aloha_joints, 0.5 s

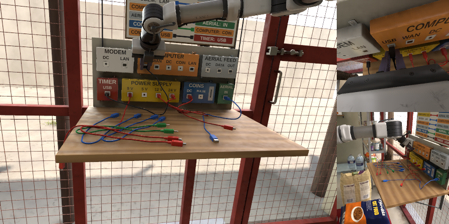R joints 58 97 -101 97 -134 69 88, 897 -187 181, 62 -42 -66, -56 -83 -1, 15. Torso joints 683. Base. Camera 254 361 231, 65 -71 -26, -72 -69 7
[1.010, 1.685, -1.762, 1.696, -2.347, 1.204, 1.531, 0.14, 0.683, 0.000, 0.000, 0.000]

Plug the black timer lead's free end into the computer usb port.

[0.999, 1.690, -1.737, 1.644, -2.253, 1.198, 1.459, 0.00, 0.683, 0.000, 0.000, 0.000]
